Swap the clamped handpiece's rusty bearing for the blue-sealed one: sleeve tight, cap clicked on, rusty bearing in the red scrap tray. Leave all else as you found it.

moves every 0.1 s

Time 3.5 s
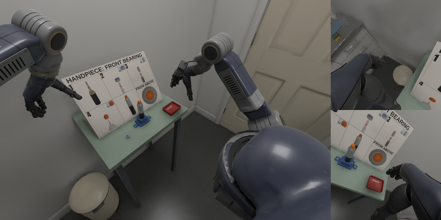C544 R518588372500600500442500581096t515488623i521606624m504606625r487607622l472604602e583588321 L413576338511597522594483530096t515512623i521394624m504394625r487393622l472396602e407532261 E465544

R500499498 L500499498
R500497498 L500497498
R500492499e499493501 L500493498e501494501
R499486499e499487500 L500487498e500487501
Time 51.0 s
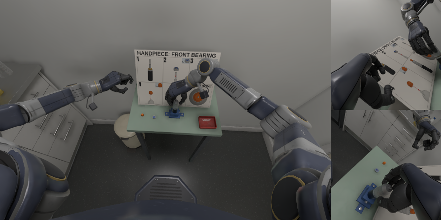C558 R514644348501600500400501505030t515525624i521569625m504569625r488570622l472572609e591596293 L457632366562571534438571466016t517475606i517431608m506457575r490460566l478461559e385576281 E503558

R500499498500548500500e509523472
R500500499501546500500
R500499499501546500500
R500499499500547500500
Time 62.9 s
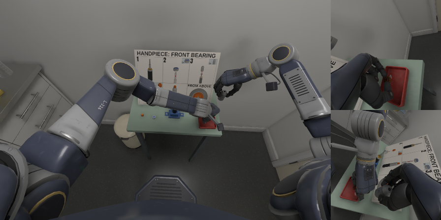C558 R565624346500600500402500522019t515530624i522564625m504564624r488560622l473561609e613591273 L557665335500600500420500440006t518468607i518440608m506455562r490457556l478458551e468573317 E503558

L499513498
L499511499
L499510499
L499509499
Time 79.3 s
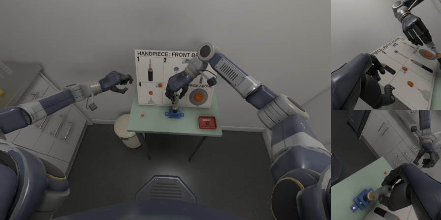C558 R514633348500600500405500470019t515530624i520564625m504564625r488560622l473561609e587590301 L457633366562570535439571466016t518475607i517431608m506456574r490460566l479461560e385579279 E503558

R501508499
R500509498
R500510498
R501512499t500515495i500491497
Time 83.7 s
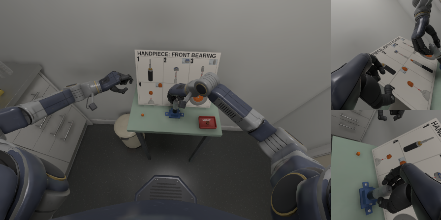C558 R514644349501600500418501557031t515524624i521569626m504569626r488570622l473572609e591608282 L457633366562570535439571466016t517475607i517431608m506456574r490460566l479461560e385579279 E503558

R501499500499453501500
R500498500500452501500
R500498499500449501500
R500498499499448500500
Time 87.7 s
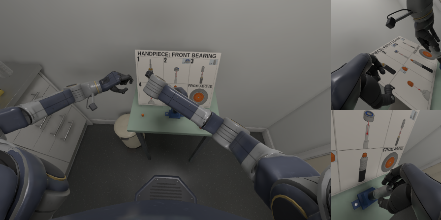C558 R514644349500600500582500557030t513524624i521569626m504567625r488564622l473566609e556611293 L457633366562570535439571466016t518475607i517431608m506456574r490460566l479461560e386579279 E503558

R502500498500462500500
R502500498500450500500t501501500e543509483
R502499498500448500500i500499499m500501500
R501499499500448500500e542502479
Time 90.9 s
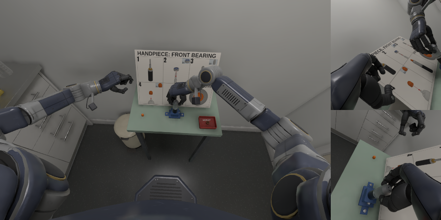C558 R514644348500600499407500538019t513530624i522565625m504563625r488560622l472562609e593602288 L457633366562570535439571466016t517475607i517431608m506456574r490460566l479461560e385579279 E503558

R500500499501548500500
R500500499500548500500t505515496
R500500499500549500500
R500500499500551499500
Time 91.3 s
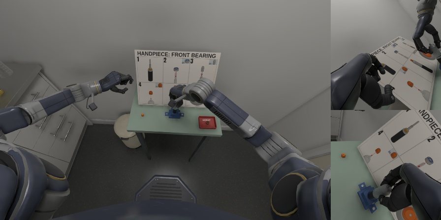C558 R514644348499600499458500591019t514530624i522565626m504563625r488560622l472562609e589611280 L457633366562570535439571466016t517475607i517431608m506456574r490460566l479461560e385579279 E503558

R500500499500553499500
R500500499500553499500
R500500500500553498500e460500523
R500500500500553498500
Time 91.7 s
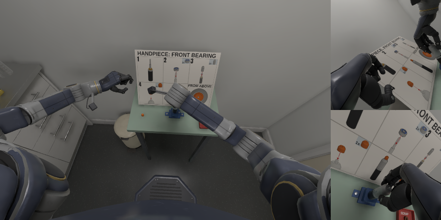C558 R514644348499600500537501593019t514529624i522565625m504563624r488560622l472562609e573616285 L457633366562570535439571466016t517475607i517431608m506456574r490460566l479461560e385579279 E503558

R501500500500553498500
R501500500500551499500t504513496i499492497m500497499e456487522
R500499499500535499500t502506499i500497499m500499500
R501499499500514499500t500499500i500501500m500501500
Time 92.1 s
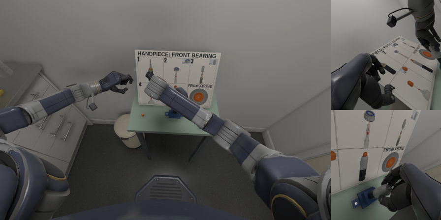C558 R514644348499600500583501555020t514529624i522565625m504563625r488560622l472562609e557612292 L457633366562570535439571466016t517475607i517431608m506456574r490460566l479461560e386579279 E503558

Rt500498500i500502500m500502500r500502500l500502500
Rt500497500i500503500m500503500r500504500l500504500
Rt500497500i500504500m500504500r500505500l500505500
hold
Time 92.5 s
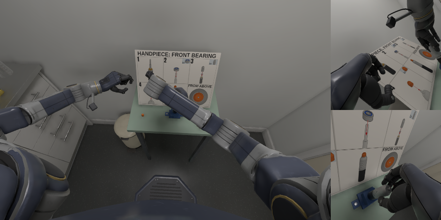C558 R514644348499600500584500555027t514525624i522569625m504567625r488564622l472566609e556612293 L457633366562570535439571466016t518475607i517431608m506456574r490460566l479461560e386579279 E503558

R501500499500499499500t501498500r500506500l500506500
R501500499500482499500t501499500m500501500r500506500l500506500
R501500499500460500500i499500500m500501500
R502499498500450500500r500502500l500502500e543509481
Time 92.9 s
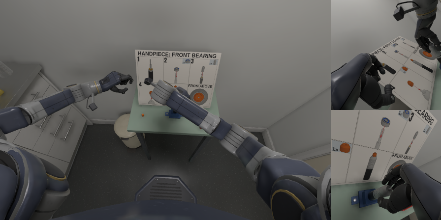C558 R514645348500600500556500583030t515524624i521570625m504568625r488570622l472572609e563614289 L457633366562570535439571466016t517475607i517431608m506456574r490460566l479461560e386579279 E503558

R502499498500448500500
R501500499500447500500e541503479
R500500499500447500500m500501500
R500499499500448501500
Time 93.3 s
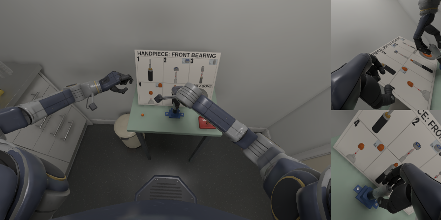C558 R514644348501600500478500598030t515524624i521570625m504569625r488570622l472572609e580616281 L457633366562570535439571466016t517475607i517431608m506456574r490460566l479461560e385579279 E503558

R501499499499448501500e534483498
R502500499500449500500
R502500499500451501500
R501499500499452501500
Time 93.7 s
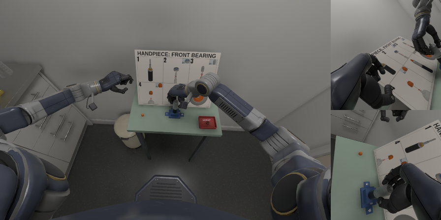C558 R514645348501600500416501555031t515524624i521570625m504569625r488570622l472572609e592607283 L457633366562570535439571466016t517475607i517431608m506456574r490460566l479461560e385579279 E503558

R501498501499452501500
R500498500499451501500
R500498499500450501500
R500499499500448501500
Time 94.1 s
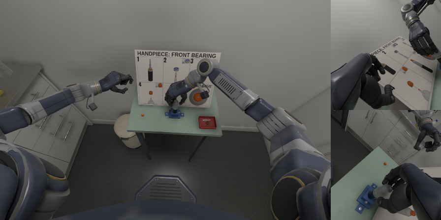C558 R514645348500600500402501482031t515524624i521570625m504569625r488570622l472572609e588598295 L457633366562570535439571466016t517475607i517431608m506456574r490460566l479461560e385579279 E503558

R500499499500447500500
R500498499500447500500e455470536
R500499499500447500500
R500499499500458500500t500504500i500495500m500496500r500494500l500495500
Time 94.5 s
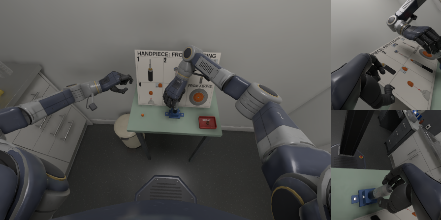C558 R514645348500600500444500417031t515524624i521570625m504569625r488570622l472572609e570586309 L457633366562570535439571466016t517475607i517431608m506456574r490460566l479461560e385579279 E503558

R500498498500479500500
Rt500504500i500495500r500494500l500495500
Rt500499500i500496500m500496500l500496500
R502500499500501500500t501504499i500497499m499500500r500497500l500496500
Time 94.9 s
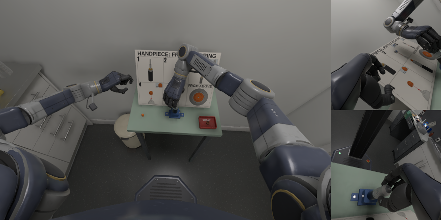C558 R514644348500600500453500412024t514526624i521565626m504564625r488563622l472566610e564584311 L457633366562570535439571466016t517475607i517431608m506456574r490460566l479461560e385579279 E503558

Rt501510498i500495499m500499500
R500500499500511500500t501507499i500496499m500501500
R501500499501532499500t501507499i500495499m500499500r500498500l500498500e533513488
R501500498501547500500
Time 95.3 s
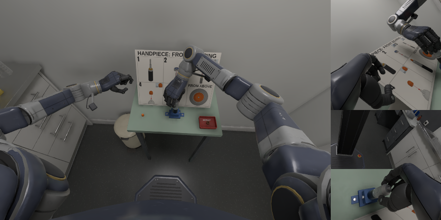C558 R514644348501600501427501431021t514529624i521565626m504564625r488561622l472563609e571586308 L457633366562570535439571466016t517475607i517431608m506456574r490460566l479461560e386579279 E503558

R502500498500552501500t501507498i499493498r500498500l500498500
R502500498500553501500t502509498i499492498m500498500e540524467
R501500498500553500500t503511497m500498499
R501500499500551500500t504512497i500490497m500497499
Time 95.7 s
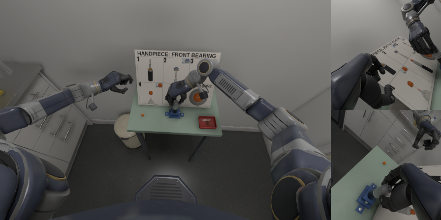C558 R514644348501600500400501505020t513530624i521565626m504564625r488559622l472561609e589597295 L457633366562570535439571466016t517475607i517431608m506456574r490460566l479461560e385579279 E503558

R501501499500548500500t504514497i500489497
R500501498501546500500t505515496i499488497m500497499
R500500498501546500500
R500500499500546500500i499488496
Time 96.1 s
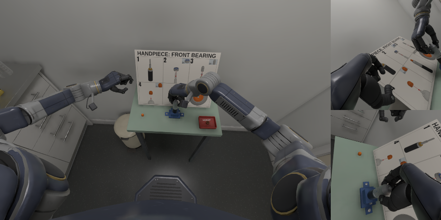C558 R514644348500600500428501569019t514530624i521565626m503563625r488559622l472561609e593605284 L457633366562570535439571466016t517475607i517431608m506456574r490460566l479461560e385579279 E503558

R500500499500548500500
R500500499501551500500e473519498
R500500499501552500500
R500500499500553499500
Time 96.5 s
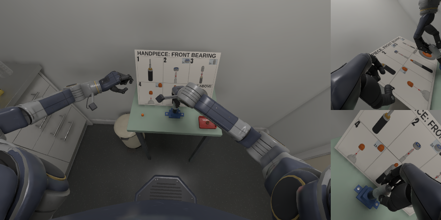C558 R514644348499600500497500600019t514530624i522565626m503563624r488559622l472561609e583614282 L457633366562570535439571466016t518475607i517431608m506456574r490460566l479461560e385579279 E503558

R500500500500553499500e457501522
R500500500500553499500
R500500500500553499500e454491524
R500500500500551499500t504514496i499491497
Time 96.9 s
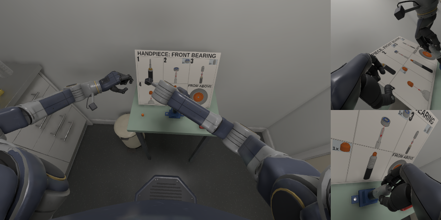C558 R514645349499600500570501571019t513529624i522564625m503562624r488559622l472561609e564614290 L457633366562570535439571466016t517475607i517431608m506456574r490460566l479461560e386579280 E503558

R501500500500535499500t502506499i499496499m500499500
R501500499500514499500t501500500i500501500m500501500
Rt501498500i500502500m500502500r500502500l500502500
Rt501497500i500503500m500503500r500504500l500504500
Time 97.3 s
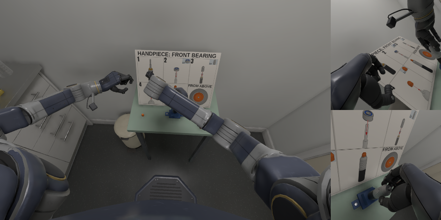C558 R514645348500600501584500555023t513527624i521566625m503564624r488560622l472562609e556612293 L457633366562570535439571466016t517475607i517431608m506456574r490460566l479461560e386579279 E503558

Rt501497500i500504500m500504500r500505500l500505500
Ri500503500
R500499499499499500500t501498500
R501499499499482500500t501499500m500502500r500506500l500507500
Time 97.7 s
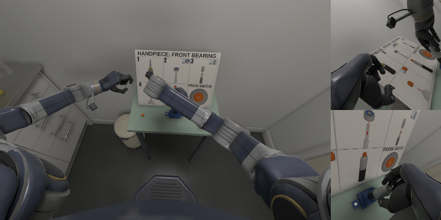C558 R514645349500600500581500558029t514525624i521569625m503567624r488565622l472566609e556612293 L457633366562570535439571466016t518475607i517431608m506456574r490460566l479461560e386579279 E503558

R501499499500461500500l500506500e534507488
R502500498500450500500t501500500m501502501
R502500498500447500500e545506479
R501499499500447500500
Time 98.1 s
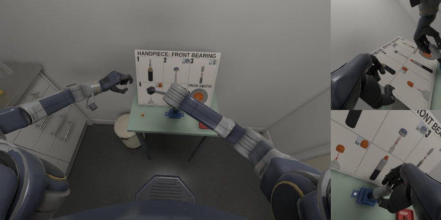C558 R514645348501600499518500598030t515524624i521569625m504569625r488570622l472572609e573615286 L457633366562570535439571466016t518475607i517431608m506456574r490460566l479461560e385579279 E503558

R501499499500448500500e540496482
R500499499500448501500l501500500
R501499499500448501500e535482498
R502500499500450501500
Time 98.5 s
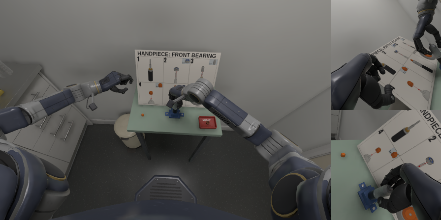C558 R514645348501600500442501582030t515524624i521569625m504569625r488570622l473572609e589610281 L457633366562570535439571466016t518475607i517431608m506456574r490460566l479461560e385579279 E503558

R502499500500452501500
R502499500500454501500
R501499500499455501500
R500498500499454501500
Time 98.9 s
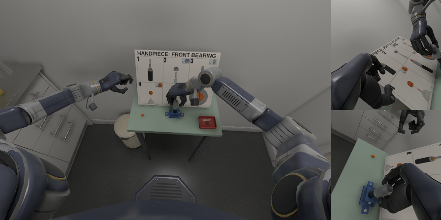C558 R514645348501600500403501524030t515524624i521569625m504569625r488570622l473572609e594600288 L457633366562570535439571466016t517475607i517431608m506456574r490460566l479461560e385579279 E503558

R500498500500451501500
R500498500500448500500
R500498499500447500500
R500499499500447500500e455473535
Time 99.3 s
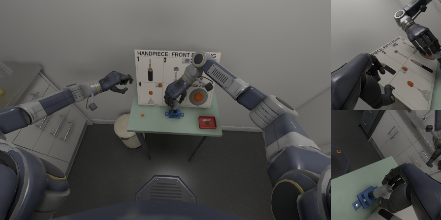C558 R514644348500600500415500448030t515524624i521569625m504569625r488570622l473572609e582592302 L457633366562570535439571466016t517475607i517431608m506456574r490460566l479461560e385579279 E503558

R500499499500447500500
R500498499500454500500t500504500i500495500m500495500r500494500l500495500
R500499498500475500500
Rt500504500i500495500m500495500r500494500
